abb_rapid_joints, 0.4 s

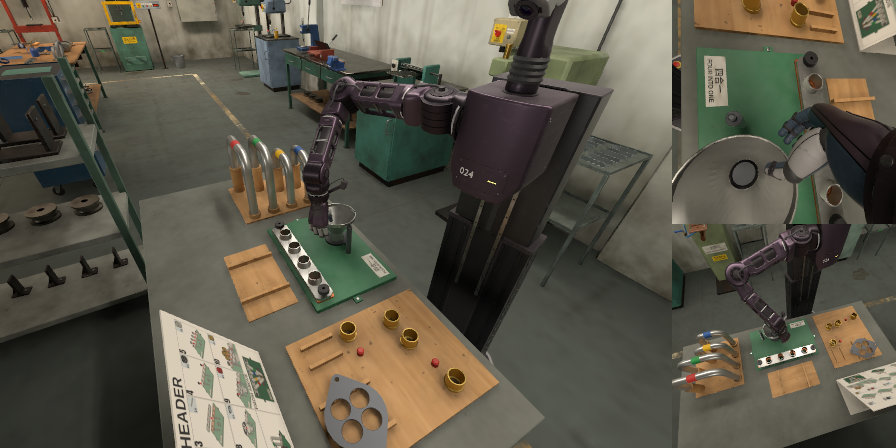R joints 76 88 -119 111 80 -47 -8, 259 -374 109, -49 -21 -84, 68 51 -53, 37, tips 13 13 104, 18 65 105, 5 61 105, -11 60 103, -25 63 92. Torso joints 761. Base. Camera 785 266 741, -53 -60 -60, -76 65 1
MoveAbsJ [75.9,87.8,-118.6,111.0,79.8,-46.7,-8.2], vmax, fine, tool0;
g_MoveTo 37.2;
Set_thumb [13.4,13.4,104.4];
Set_index [18.5,65.2,104.9];
Set_middle [5.1,61.2,105.1];
Set_ring [-10.8,59.9,103.0];
Set_little [-24.6,62.9,92.1];
Set_torso [760.7];
Set_base [0.0,0.0,0.0];

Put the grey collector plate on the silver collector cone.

MoveAbsJ [79.3,88.9,-114.4,113.8,81.8,-54.1,-7.5], vmax, fine, tool0;
g_MoveTo 37.3;
Set_thumb [12.7,14.5,104.5];
Set_index [17.5,64.2,104.9];
Set_middle [3.3,64.3,105.1];
Set_ring [-10.8,64.9,102.0];
Set_little [-23.9,65.7,91.5];
